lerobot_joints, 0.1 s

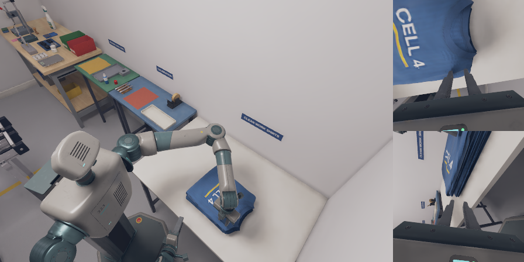R joints 29 31 -66 122 -110 42 57, 366 119 89, -8 92 -39, 4 -39 -92, 28. L joints 85 39 -98 105 -97 80 -48, 584 194 114, 0 0 -100, 91 -42 0, 34. Torso joints 753. Base. Camera 586 -242 1276, -23 63 -74, 94 34 0
{"right_j1.pos": 29.3, "right_j2.pos": 30.6, "right_j3.pos": -65.6, "right_j4.pos": 122.0, "right_j5.pos": -109.6, "right_j6.pos": 41.8, "right_j7.pos": 57.1, "right_grip.pos": 22, "left_j1.pos": 85.2, "left_j2.pos": 39.3, "left_j3.pos": -97.9, "left_j4.pos": 105.5, "left_j5.pos": -96.7, "left_j6.pos": 80.4, "left_j7.pos": -47.8, "left_grip.pos": 27, "t1.pos": 753.2, "forward.pos": 0.0, "left.pos": 0.0, "turn_left.pos": 0.0}

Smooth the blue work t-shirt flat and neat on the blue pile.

{"right_j1.pos": 29.3, "right_j2.pos": 30.6, "right_j3.pos": -65.6, "right_j4.pos": 122.0, "right_j5.pos": -109.6, "right_j6.pos": 41.8, "right_j7.pos": 57.1, "right_grip.pos": 22, "left_j1.pos": 83.9, "left_j2.pos": 38.9, "left_j3.pos": -98.3, "left_j4.pos": 104.8, "left_j5.pos": -97.9, "left_j6.pos": 79.4, "left_j7.pos": -47.8, "left_grip.pos": 27, "t1.pos": 753.2, "forward.pos": 0.1, "left.pos": 0.0, "turn_left.pos": 0.0}
